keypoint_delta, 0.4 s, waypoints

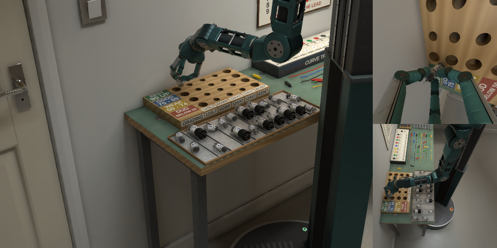R -55 754 1673, -42 88 23, 5 27 -96, 17, tips 0 -19 153, 11 6 149, -16 9 152. Base. Camera 859, -2 49 87, 100 4 0

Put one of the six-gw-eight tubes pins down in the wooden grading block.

R537516553496494505487487534t500506498i500500500m506497497 B500500500
